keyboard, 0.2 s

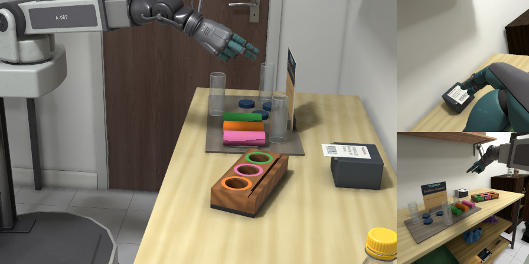R 132 371 1499, 79 53 32, 37 1 -93, 80, tips 15 -1 122, 23 94 122, 6 95 123, -9 32 78, -19 32 70. Base. Camera 668, 1 38 93, 100 -2 0

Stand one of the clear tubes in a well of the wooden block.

> d32 f19 w27 k2 j6
